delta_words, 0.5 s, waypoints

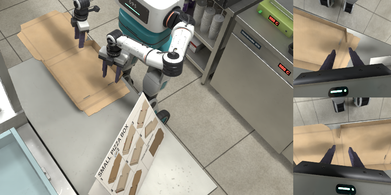R -210 1461 1262, -10 99 -6, 41 -2 -91, 55. L -33 1460 1044, -6 99 -11, 91 1 -41, 55. Base. Camera 2417, 8 84 54, 100 -10 0

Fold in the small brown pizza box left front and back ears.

R left 109 down 5 near 58 tipaway 1 cw 45 L left 88 down 4 near 88 ccw 37 tipright 1 B500500500
